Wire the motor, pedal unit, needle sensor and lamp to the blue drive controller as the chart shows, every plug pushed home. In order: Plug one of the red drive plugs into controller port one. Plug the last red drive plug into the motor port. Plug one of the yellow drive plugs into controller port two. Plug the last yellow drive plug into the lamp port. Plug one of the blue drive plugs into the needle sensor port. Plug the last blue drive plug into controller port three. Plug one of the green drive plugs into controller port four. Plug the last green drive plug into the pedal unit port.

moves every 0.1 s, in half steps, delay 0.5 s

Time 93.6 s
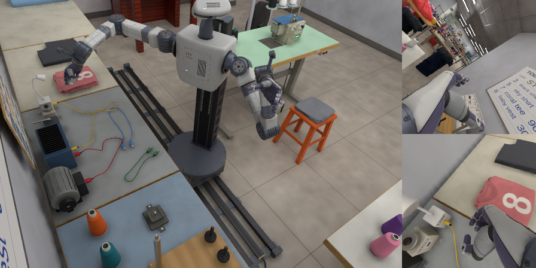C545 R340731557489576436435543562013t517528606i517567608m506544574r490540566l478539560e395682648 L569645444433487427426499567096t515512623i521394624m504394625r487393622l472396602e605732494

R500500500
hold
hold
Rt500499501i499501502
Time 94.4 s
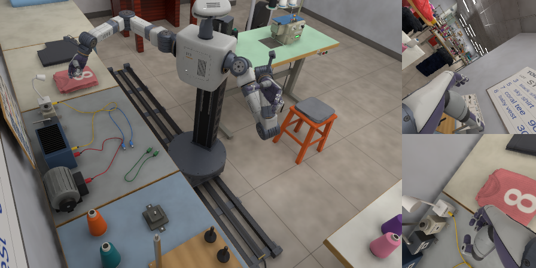C545 R346724563501560420431558543013t517528606i517567608m506544574r490540566l478539560e406681662 L569645444434487426426499567096t515512623i521394624m504394625r487393622l472396602e605732494

Rt498479500i501514499
Rt498490498i501507498
hold
hold
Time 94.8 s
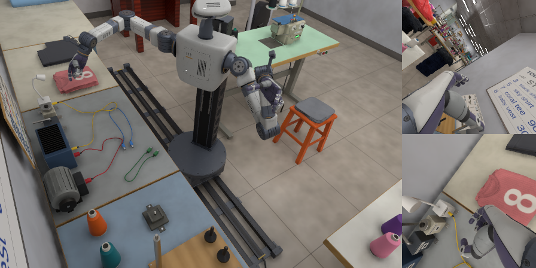C545 R345724563501560420431558543043t517509623i514590625m506544574r490540566l479539560e406681662 L569645444434487426426499567096t515512623i521394624m504394625r487393622l472396602e605732494

hold
hold
R515502483502494504500t500516501i500481502
R529506464504490506500t500517501
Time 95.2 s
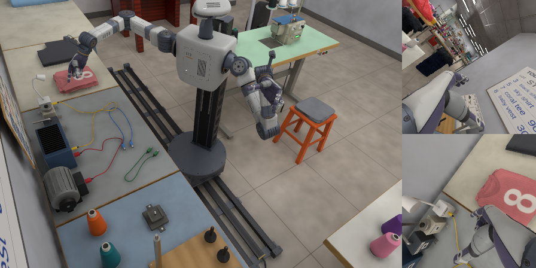C545 R345724563501560420431558543071t515488623i515605624m506544574r490540566l479539560e406681662 L569645444434487426426499567096t515512623i521394624m504394625r487393622l472396602e605732494

R540506451503488508500t500514501i500484501
R542506449503488510500t500512500i500487500
R548506443503484512500t500514500i500487500
R553508438505482512500t500513500i500488500
R555508434505482512500t500511500i500488500
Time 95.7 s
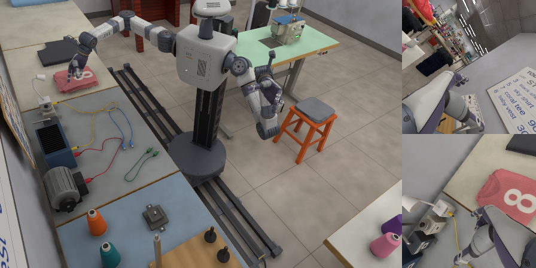C545 R347724561501560420429557542059t515496624i515595625m506544574r490540566l478539560e405681661 L569645444434487426426499567096t515512623i521394624m504394625r487393622l472396602e605732494

R555508432505482512500t500509500i500488500
R555508432507482513500t500509500i500488500
R555508432507482513500t500510500i500489500
R555508432505484512500t500511500i500495500
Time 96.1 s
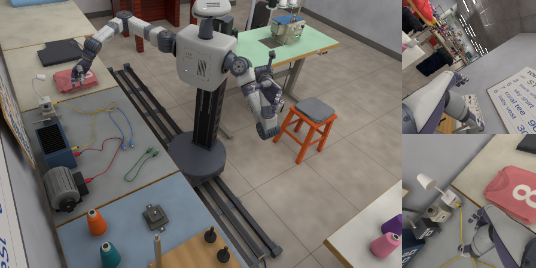C545 R356726551505563422421550536032t515514624i515577625m506544574r490540566l478539560e401681656 L569645444434487426426499567096t515512623i521394624m504394625r487393622l472396602e605732493

R557508432505482512500t500503500
R557508432505482512500t501510497i502488496m500500499r500500499l500500499
R555508434505482512500t500504500i500498500m500500501r500499500l501500500
R555508434505482512500t501511497i502490497m500500499r500500499l500500499e476506424
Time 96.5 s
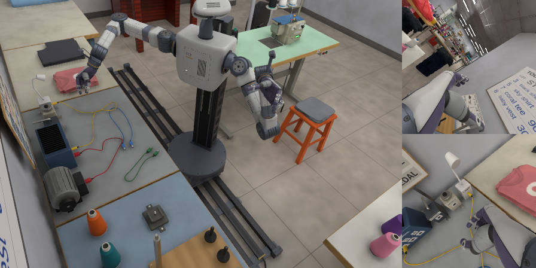C545 R367727537508567426413541527014t515525625i515563626m506544574r490540566l479539560e394682647 L569645444434487426426499567096t515512623i521394624m504394625r487393622l472396602e605732494

R555508434505482512500t502520492i503483492m500500497r500500497l500500498e478500424
R555508432505482514500t500503499i500498499m500500499r500501500l500500501e482502418
R557508432505482514500t500502499i499498499m500500497r500500497l501500497
R557508432507482513500t500495501i498505501m500500502r500500502l500500501
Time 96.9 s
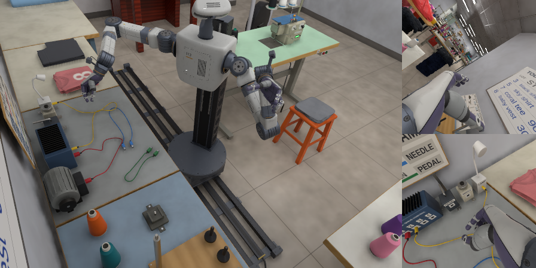C545 R379729524511570430407532518000t515535623i517554624m506544574r490540566l478539559e389684633 L569645444434487426426499567096t515512623i521394624m504394625r487393622l472396602e605732493

R555508432505484512500t500496502i499506502l500500501
R555508432505482512500i499505502l500500502
R557508434505482512500m500500501
R557508432505482512500e509502410
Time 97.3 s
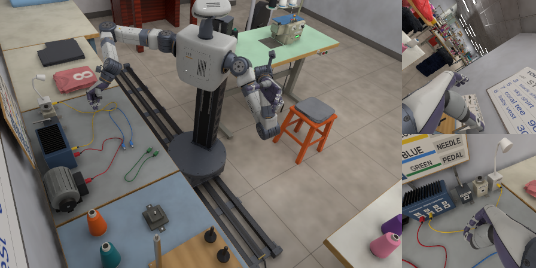C545 R390731510513574434403523507000t515540622i518552624m506544572r490540564l479539559e385685617 L569645444434487426426499567096t515512623i521394624m504394625r487393622l472396602e605732493

R557508432505482512500
R555508432505484514500
R555508434505484512500
R555512434505482512500e524502420
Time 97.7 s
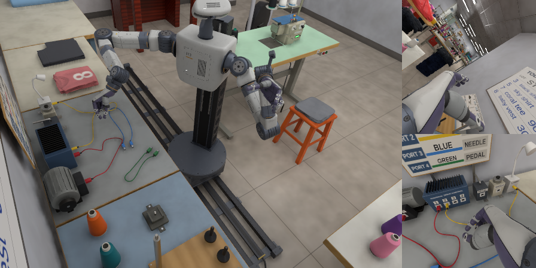C545 R401733497514578439401514495000t515536624i516557625m506544574r490540566l479539559e384687600 L569645444434487426426499567096t515512623i521394624m504394625r487393622l472396602e605732493

R549518439505484510500e528502426
R536530451503490508500e524510442
R521544463e519518459
R508554473
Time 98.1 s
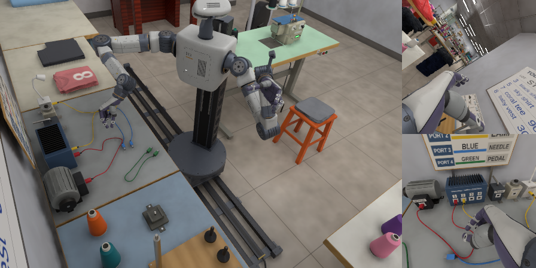C545 R411734485514581443401507485000t515536625i516557626m506544574r490540566l479539559e386687586 L569645444434487426426499567096t515512623i521394624m504394625r487393622l472396602e605732493

R506554474
R506550478
R505548484
R501540492
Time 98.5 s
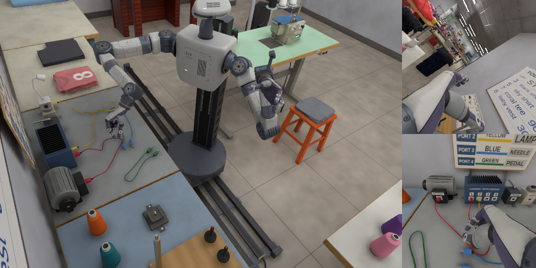C545 R421739472513584448403500475000t515536625i516557626m506544574r490540566l479539559e392689570 L569645444434487426426499567096t515512623i521394624m504394625r487393622l472396602e605732494

R500534498
R492530501
R482526503e498502506
R468516504
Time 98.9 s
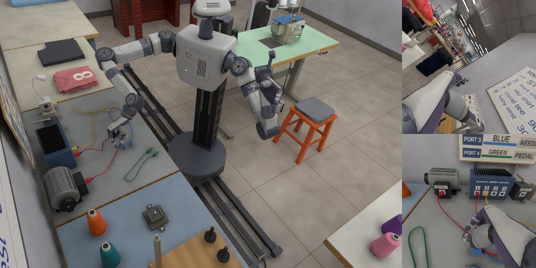C545 R423749467514584448403500475000t515536625i516557626m506544574r490540566l479539559e395694566 L569645444434487426426499567096t515512623i521394624m504394625r487393622l472396602e605732493

R460506505
R453502507
R449500506i500501500
R451492506
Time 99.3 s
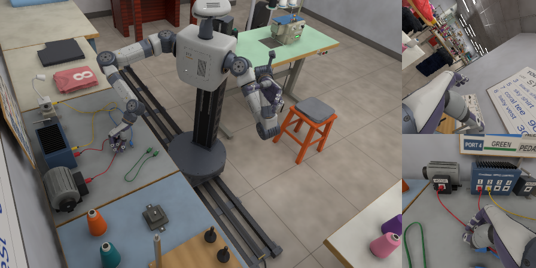C545 R422756466514584447403500475000t515536625i516557626m506544574r490540566l479539559e396698566 L569645444434487426426499567096t515512623i521394624m504394625r487393622l472396602e605732493

R460480505
R482448503e489470513
R508426503500498500500t500496500i500504500e492460505
R541442521496492500500e489474519
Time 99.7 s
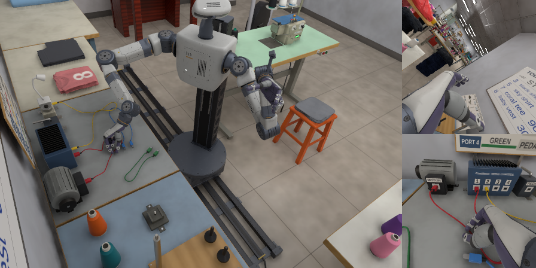C545 R414758467513584447403500475000t515536625i516557625m506544574r490540566l479539559e393697570 L569645444434487426426499567096t515512623i521394624m504394625r487393622l472396602e605732494

R563478543494484498500t500495500i499506500e488496531
R570512553492480495500t500496500i499505500e487512539
R566524553492480497500t500495500i499505500e491518533
R555526542494484498500
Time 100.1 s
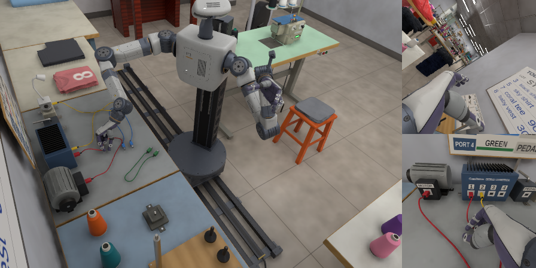C545 R407754468513584447403500475000t515536625i516557625m506544574r490540566l479539559e391695573 L569645444433487427426499567096t515512623i521394624m504394625r487393622l472396602e605732494

R540520529496488498500
R521510516
R508504507
hold
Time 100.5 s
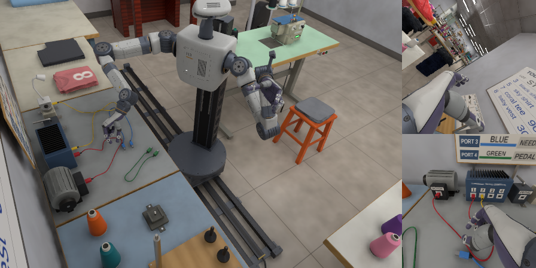C545 R418747475519582446406500467008t515531625i515563625m506544574r490540566l479539559e389692578 L569645444433487427426499567096t515512623i521394624m504394625r487393622l472396602e605732494

hold
R497508490494498498500t500501500i500499500
R493518481488496495500
R490526479486496493500
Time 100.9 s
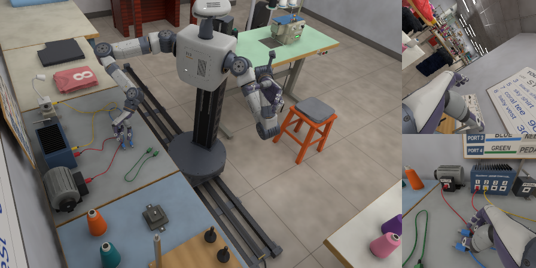C545 R427751482525580445409500459013t515528625i515566625m506544574r490540566l479539559e388695583 L569645444434487426426499567096t515512623i521394624m504394625r487393622l472396602e605732494

R491526481488496493500t500501500
R495526490492498495500
R498526498
R497518508e500504504
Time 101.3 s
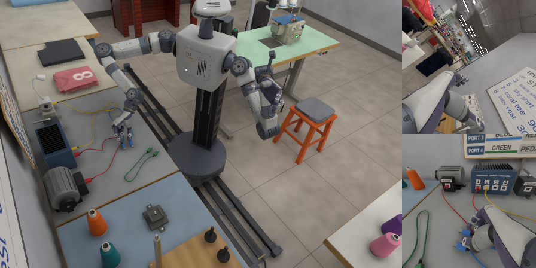C545 R426752480526578443409500458012t515528625i515565625m506544574r490540566l479539559e388696583 L569645444434487426426499567096t515512623i521394624m504394625r487393622l472396602e605732494

R495510512
hold
R498502504
hold
